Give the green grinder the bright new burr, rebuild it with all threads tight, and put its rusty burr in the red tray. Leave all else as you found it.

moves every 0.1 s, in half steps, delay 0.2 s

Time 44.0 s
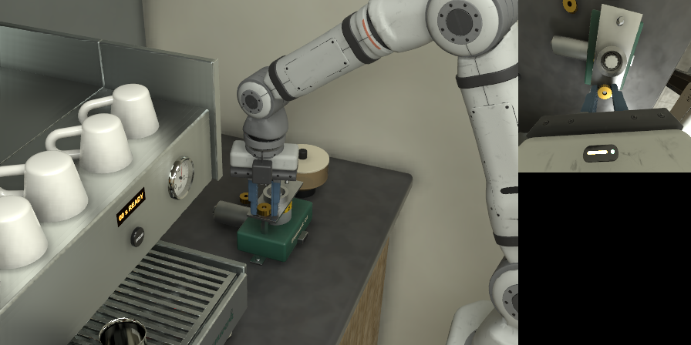C533 R500696518499600500600501509025e565587473

R505500497498380498500
R505500497500380498500
R507500497500378498500
R507500497500378498500
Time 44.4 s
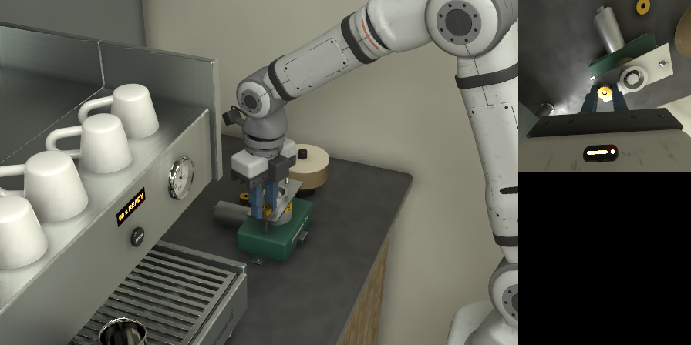C533 R500696518499600500555500583025e565587473

R506500499500380498500
R506500499500380498500
R506500499500378498500
R506500501500378498500
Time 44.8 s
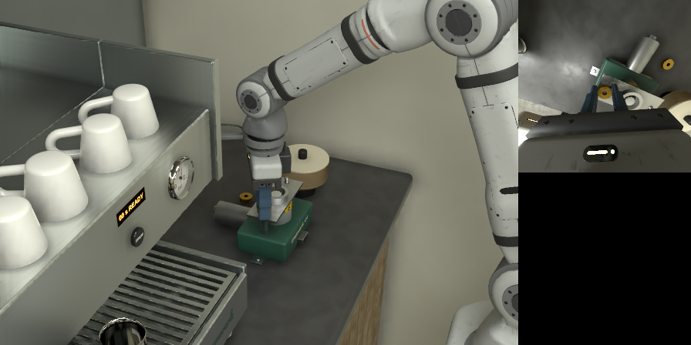C533 R500696517499600500469500595025e565587473

R506500501500380498500
R506500501502380498500
R504500501502378498500
R504500503500378500500
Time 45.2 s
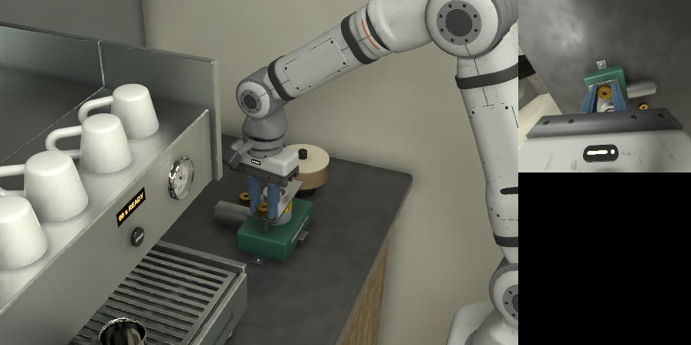C533 R500696517500600499406500535025e565587473

R504500503500380500500
R502500502500388500500
R502500502500428500500
hold
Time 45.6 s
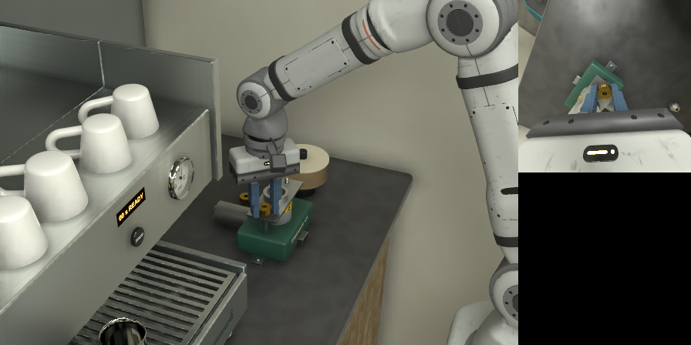C533 R501696517500600500414500450025e565587473

R502500500500496500500
hold
R502500500500502500510
R502500500500506500500
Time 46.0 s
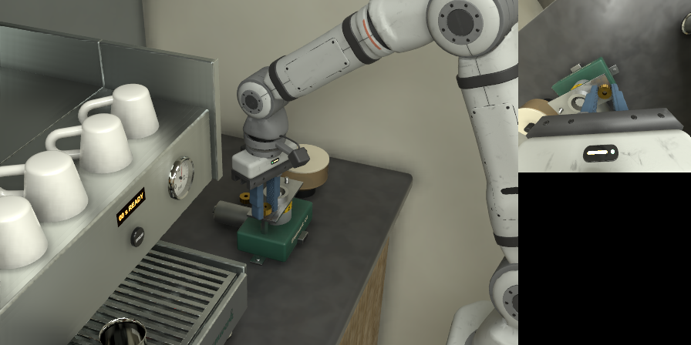C533 R501696517500600500427500432025e565587473

R502500500500518500500
R500500502500558500500
R500500500500596500500
R500500500500614500500
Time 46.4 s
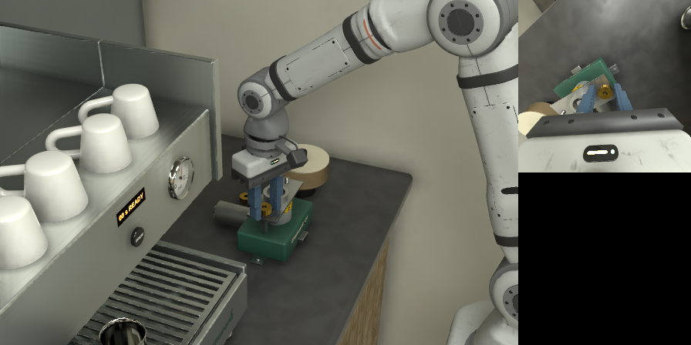C533 R501696517500600500415500448035e565587473

R500498500500618500500
R500500500500620500500
R500500500500620500500
R500500500500618500500
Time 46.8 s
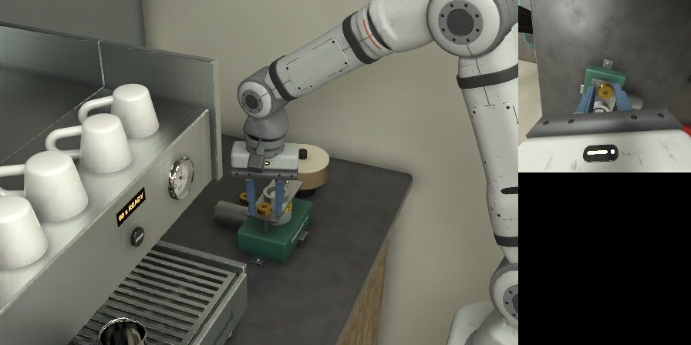C533 R501696517500600500405500531035e565587473

R500500500500618500500
R500500500500620500500
R500500500500620500500
R500498500500618500500
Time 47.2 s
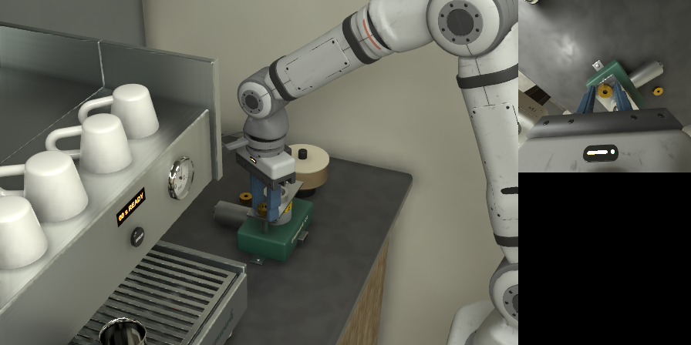C533 R501696517500600500453500589035e565587473

R500498500500618500500
R500500500500618500500
R500500500500618500500
R500500500500620500500
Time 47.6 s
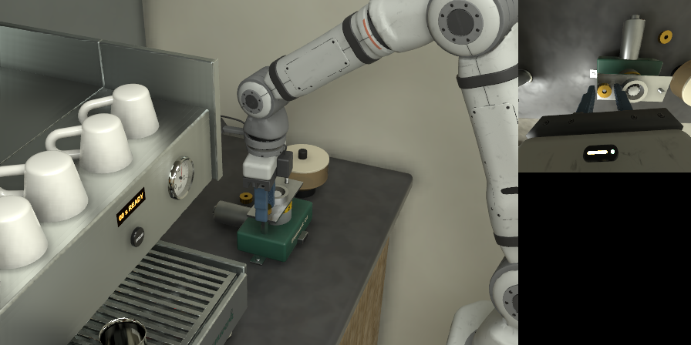C533 R501696517500600500539500592035e565587473

R500500500500620500500
R500500500500618500500
R500500500500618500500
R500500500500620500500
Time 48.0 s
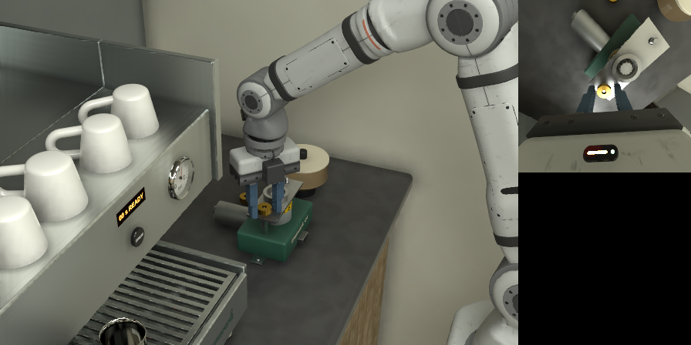C533 R501696518500600500598500518035e565587473

R500500500500620500500
R502498500500618500500
R502498500502618500500
R500500498502618500500
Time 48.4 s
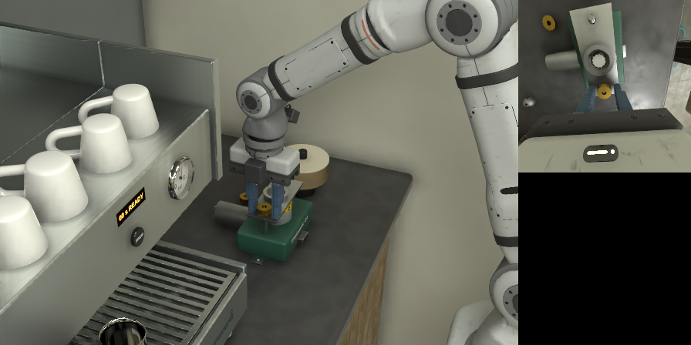C533 R501696518500600500577500436035e565587473

R500500498500618500500
R500500500500620500500
R500500502500612500480
R500500500502576500500
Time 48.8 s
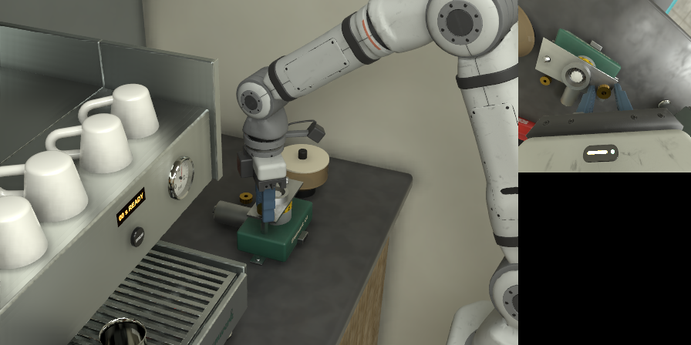C533 R501696517500600500499500400035e565587473

R500500500502528500500
R500498500500462500500
R500498500498408500500
R500498500500384500500
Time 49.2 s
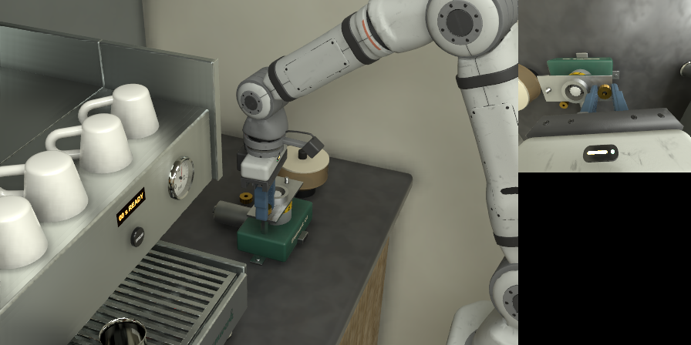C533 R501696517500600500470500405024e565587473

R500498498500378500500
R500498498498378500500
R500498498498378500500
R500498498498380500500
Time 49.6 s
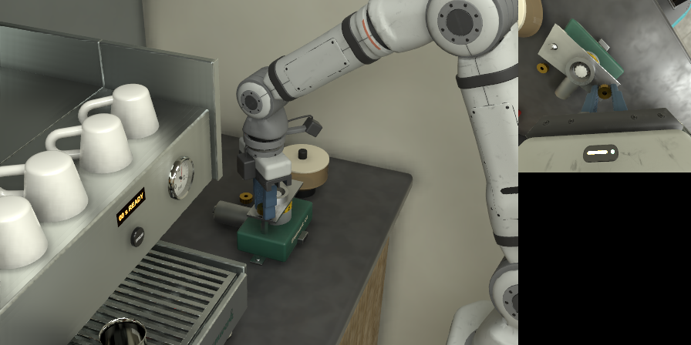C533 R501696518500600500561500421023e565587473

R503498496498380500500
R503498496498378500500
R503500496498378498500
R503500496498380498500
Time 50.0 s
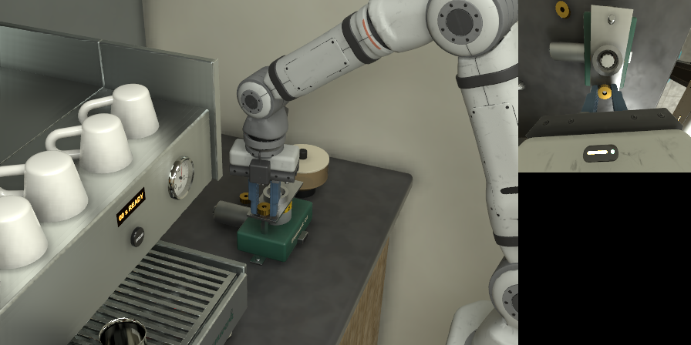C533 R500696518499600500600501498023e565587473

R505500497498380498500
R505498497500378498500
R505498497500378498500
R505498497500380498500
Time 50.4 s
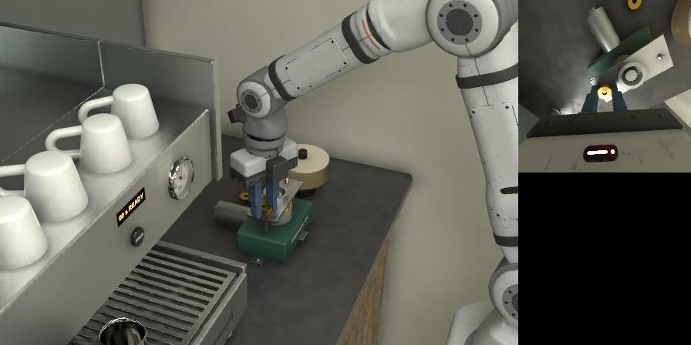C533 R500696518499600500564500577023e565587473

R507498497500380498500
R506498499500378498500
R506498499500378498500
R506498499500380498500
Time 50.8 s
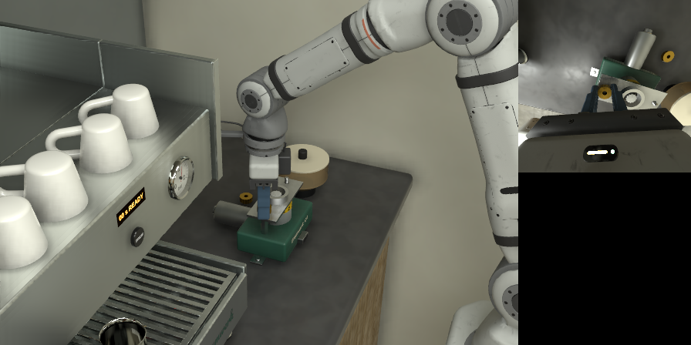C533 R500696518499600500491500600023e565587473

R506498501500380498500
R506498501502378498500
R504498501502378498500
R504498501500380498500
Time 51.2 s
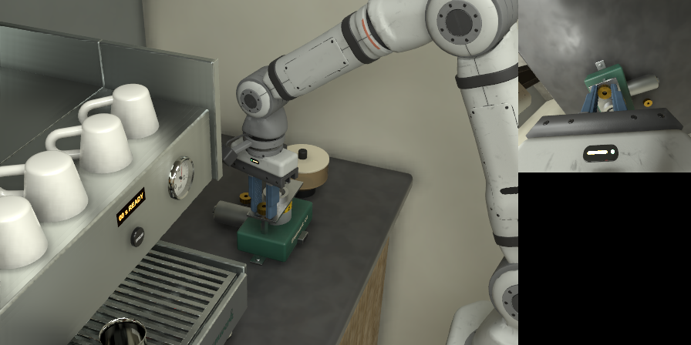C533 R500696517500600500411500546023e565587473

R504498501500380500500
R504498501500378500500
R502500500500386498500
R502500500500428500500
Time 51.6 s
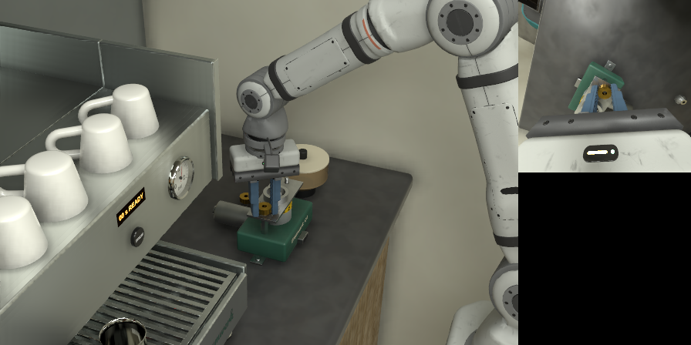C533 R501696517500600500405500470023e565587473

R502500500500474500500
hold
hold
R502500500500506500511
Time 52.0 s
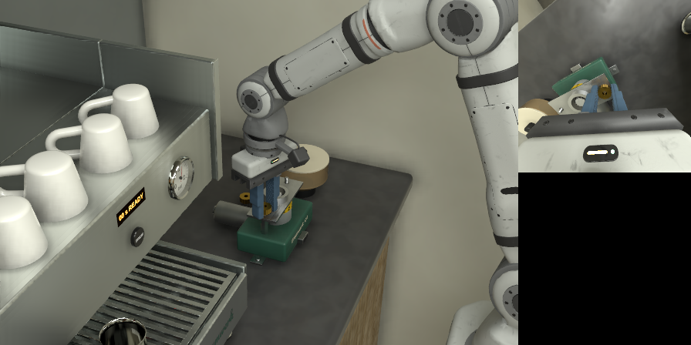C533 R501696517500600500426500432023e565587473

R502500500500518500500
R502500500500558500500
R500498500500598500500
R500498500500616500500
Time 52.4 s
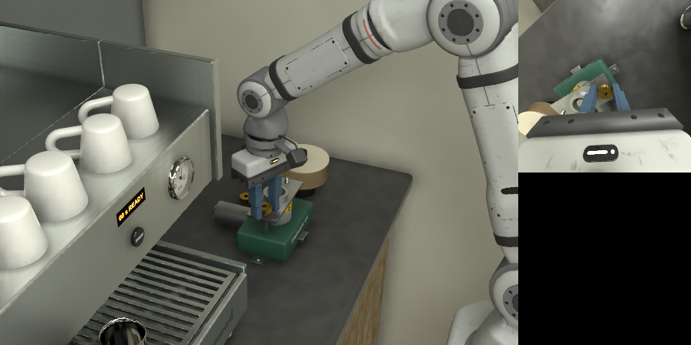C533 R501696517500600500420500441033e565587473

R500500500500618500500
R500500500500618500500
R500500500500618498500
R500500500500618498500
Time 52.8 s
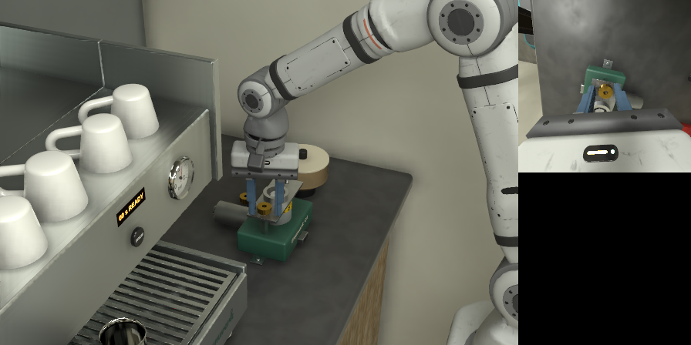C533 R501696517500600500405500531034e565587473

R500500500500618500500
R500500500502620500500
R500498500502620500500
R500498500500618500500
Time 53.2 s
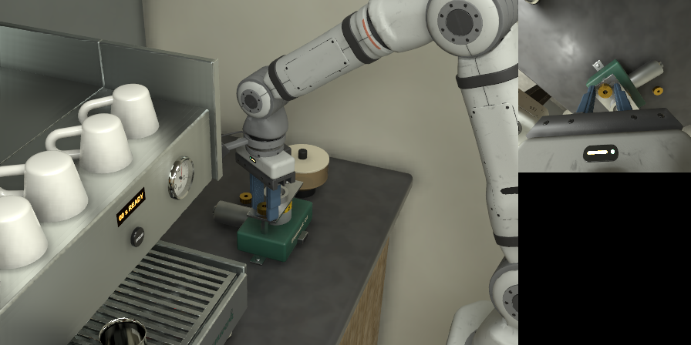C533 R501696517500600500464500593034e565587473

R500500500500618500500
R500500500500620500500
R500500500500620500500
R500500500500618500500
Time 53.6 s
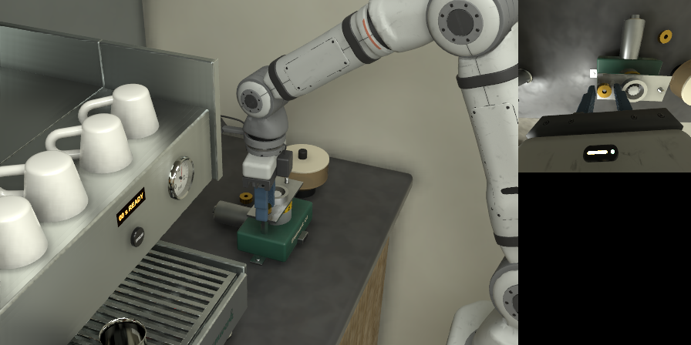C533 R501696517500600500549500587034e565587473

R500500500500618500500
R500500500502618500500
R500500500502618500500
R500498500500618502500
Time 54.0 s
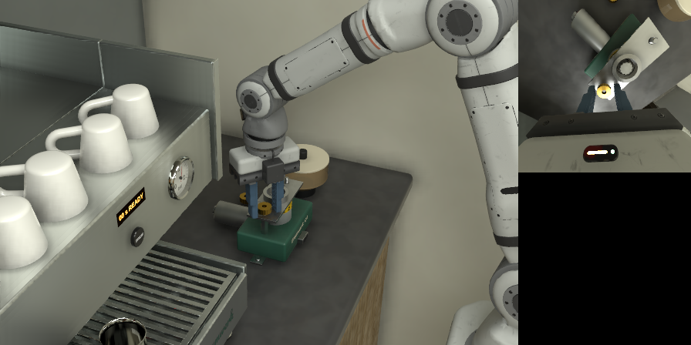C533 R501696517500600500598500518034e565587473

R500498500500620502500
R502500500500620500500
R500500500500618500500
R500500500500618500500
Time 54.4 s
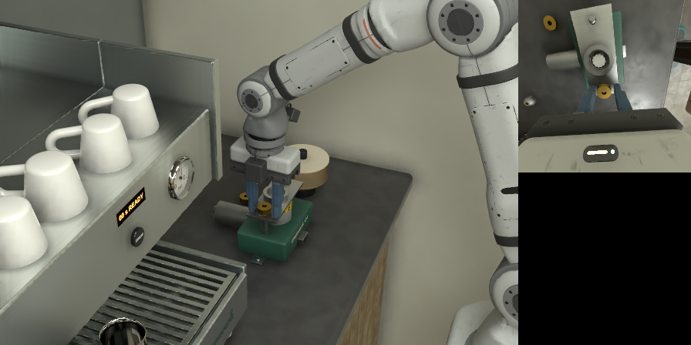C533 R501696517500600500576500435034e565587473

R500500500500620500500
R500500500500620500500
R500500500502612500481
R500500500502574500500
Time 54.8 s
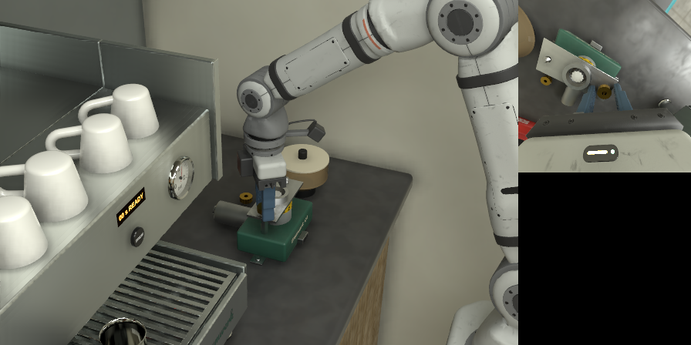C533 R501696517500600500499500400034e565587473

hold
R500498500500462500500
R500498500498408500500
R500498500500384500500
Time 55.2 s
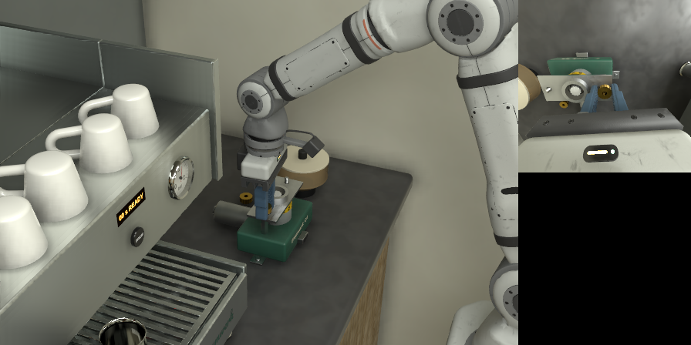C533 R501696517500600500470500405024e565587473

R500498498500380500500
R500498498500378500500
R500498498500378500500
R500498498498380500500
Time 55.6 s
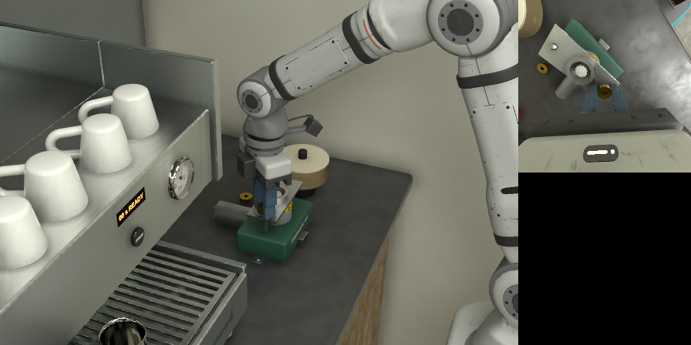C533 R501696518500600500551500414024e565587473

R503498496498380498500
R503498496500378498500
R503498496500378500500
R503498496498378498500
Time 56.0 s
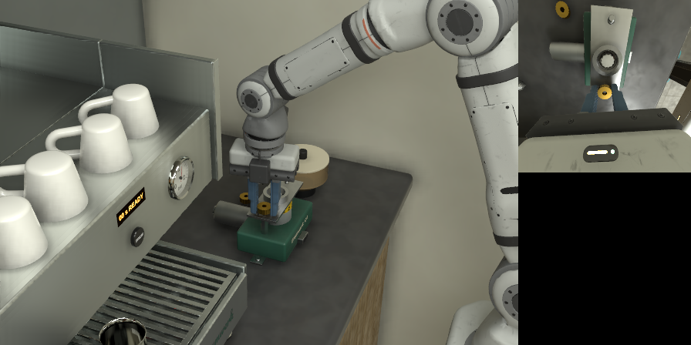C533 R500696518500600500599500486024e565587473

R505498497498380498500
R505498497498380498500
R502498498500378500500
R502498498500378500500
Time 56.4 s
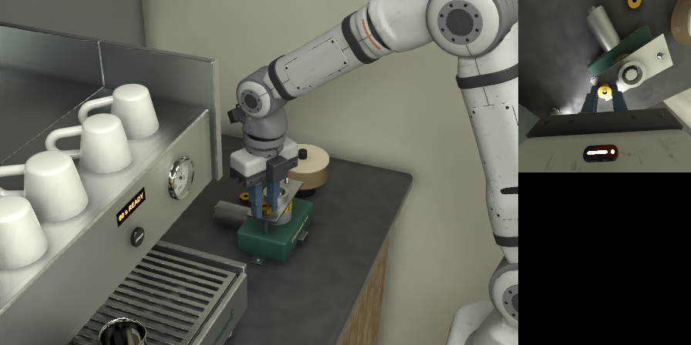C533 R500696518500600500572500569023e565587473

R502498498500380498500
R502498498500380498500
R502498498500378498500
R502498498500378498500
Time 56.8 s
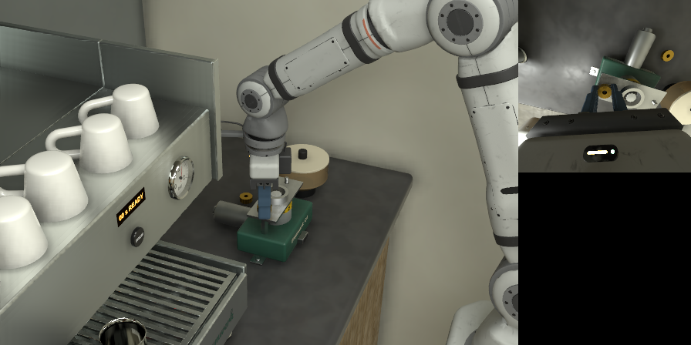C533 R500696518500600500480500598023e565587473

R502498498500380498500
R502498498500380498500
R502498498500378498500
R502498498498378498500
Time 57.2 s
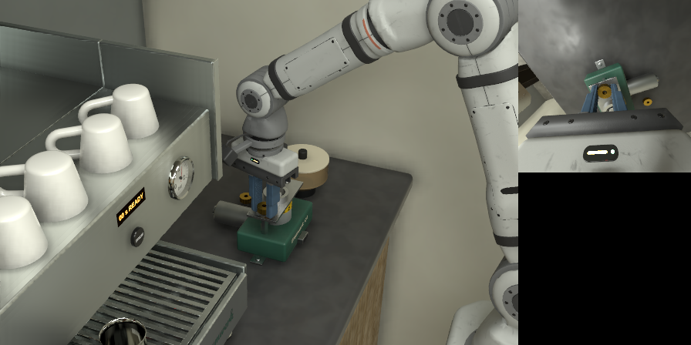C533 R500696518500600500411500546023e565587473

R502498498498378498500
R502498498500380500500
R504498499500388500500
R504498499500428498500
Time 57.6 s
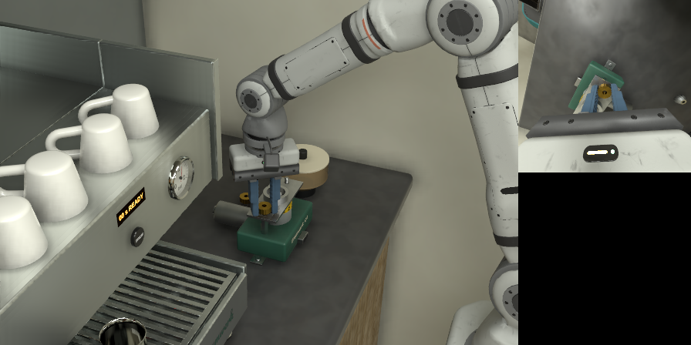C533 R500696518500600500405500469023e565587473

hold
hold
R504500499500500498500
hold
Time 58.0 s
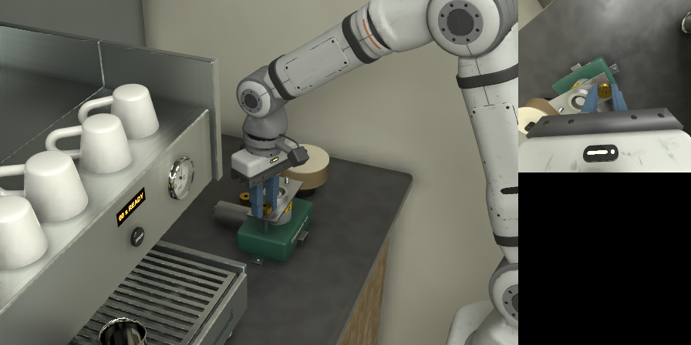C533 R500696518500600500427500432023e565587473

R504500499500502500511
R504500499500506500500
R504500499500518498500
R502498500500558498500
R498500500500598500500
R500500500500616500500
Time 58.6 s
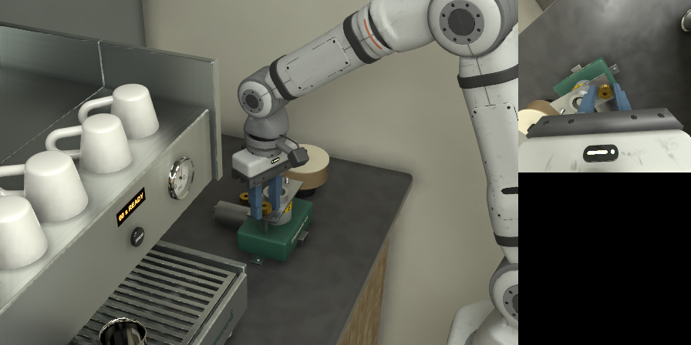C533 R501696517500600500420500441034e565587473

R500500500500618500500
R500498500500618500500
R500500500500618500500
R500500500500620500500
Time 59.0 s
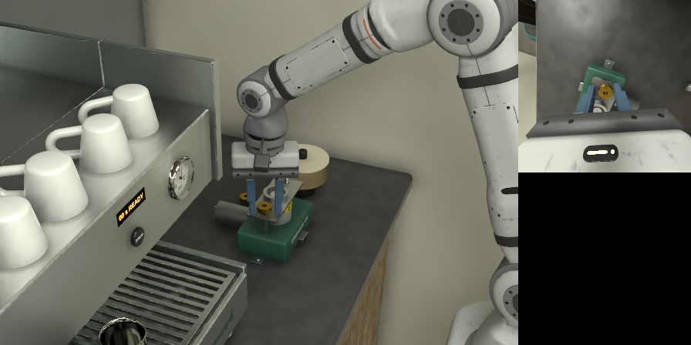C533 R501696517500600500402500521034e565587473

R500500500500620500500
R500498500500618500500
R500498500500618500500
R500500500500618500500
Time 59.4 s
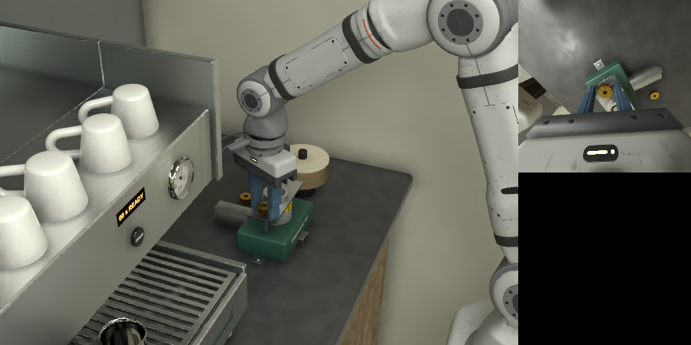C533 R501696517500600500454500589034e565587473

R500500500500620500500
R502500500500620500500
R502500500500618500500
R500500500500618500500
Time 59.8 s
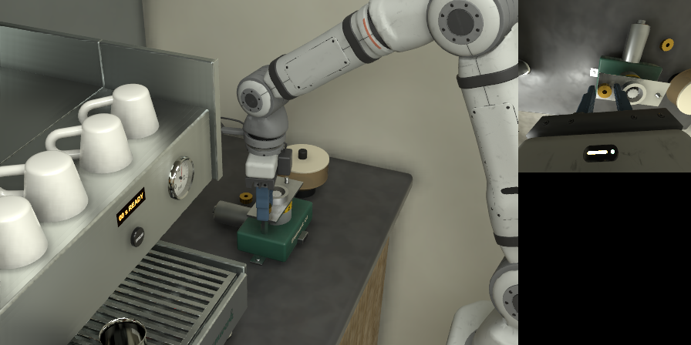C533 R501696517500600500539500592034e565587473

R500500500500618500500
R500500500500618500500
R500500500500620500500
R500498500500620500500
